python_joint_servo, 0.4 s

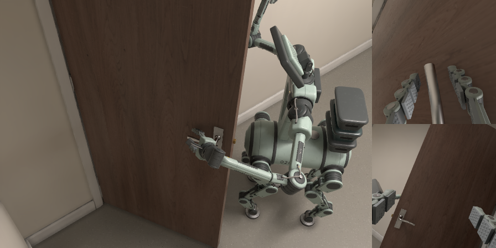R joints 61 42 31 118 -60 78 1, 317 -257 1298, 28 91 29, 92 -34 18, 116. L joints 59 86 -33 84 -44 82 8, 531 418 1015, 43 -75 -50, -17 -61 77, 50. Torso joints 239. Camera 410 1549 2390, 9 -66 -75, -99 -14 1
right.servo_j([1.070, 0.736, 0.543, 2.061, -1.040, 1.365, 0.014])
right.gripper.move(0.116)
left.servo_j([1.035, 1.495, -0.584, 1.473, -0.763, 1.435, 0.146])
left.gripper.move(0.050)
torso.move(0.239)

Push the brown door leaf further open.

right.servo_j([1.069, 0.735, 0.545, 2.061, -1.040, 1.366, 0.013])
left.servo_j([1.039, 1.723, -0.650, 1.495, -0.609, 1.432, 0.084])
